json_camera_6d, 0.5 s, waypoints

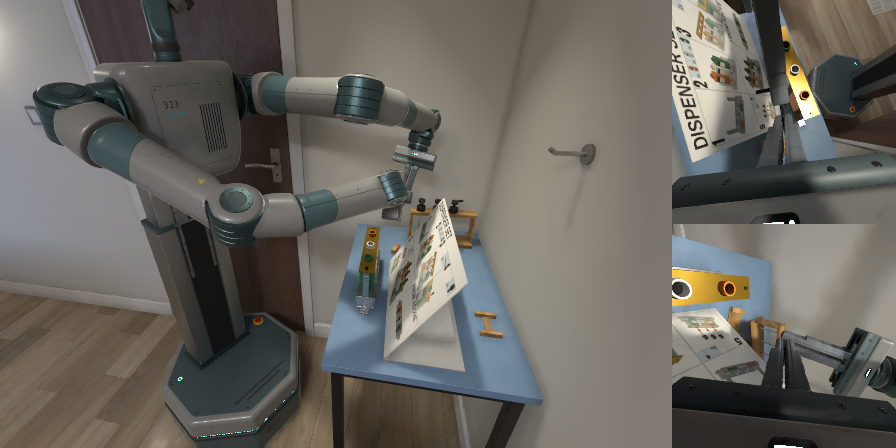R 196 -69 964, 28 4 96, 14 -99 0, 4. L 211 -74 1009, -27 95 17, -91 -31 28, 5. Base. Camera 1431, -1 -88 -48
{"right": {"position": [0.196, -0.069, 0.964], "rotation": [-0.948, -0.138, 0.287, 0.144, -0.990, 0.000], "gripper": 0.004}, "left": {"position": [0.211, -0.074, 1.009], "rotation": [-0.315, 0.084, -0.945, -0.911, -0.307, 0.276], "gripper": 0.005}, "base": [0.000, 0.000, 0.000]}

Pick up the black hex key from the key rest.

{"right": {"position": [0.196, -0.069, 0.965], "rotation": [-0.948, -0.138, 0.287, 0.144, -0.990, 0.000], "gripper": 0.000}, "left": {"position": [0.211, -0.074, 1.010], "rotation": [-0.315, 0.084, -0.945, -0.911, -0.307, 0.276], "gripper": 0.026}, "base": [0.000, 0.000, 0.001]}
